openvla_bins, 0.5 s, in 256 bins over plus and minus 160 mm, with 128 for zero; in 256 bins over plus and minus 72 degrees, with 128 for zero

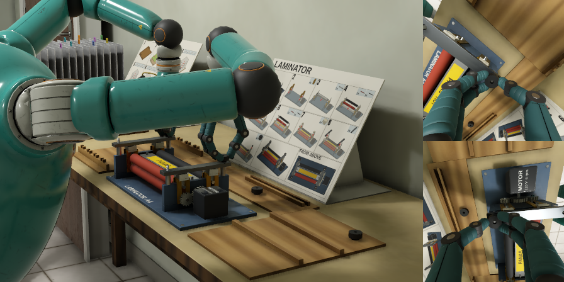R 27 25 1517, 1 97 24, -90 11 -43, 14, tips 0 -16 145, 12 15 146, -12 15 146. L -105 -29 1745, -1 97 24, 40 -22 89, 13, tips 0 15 145, 12 -16 146, -12 -14 146. Base. Camera 1308, 0 -97 -24

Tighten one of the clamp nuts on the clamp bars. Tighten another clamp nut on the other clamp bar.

128 129 126 128 225 152 0 128 131 127 128 126 127 128 126 127 128 128 127 128 224 152 0 128 128 128 128 128 128 128 128 128 128 128 128
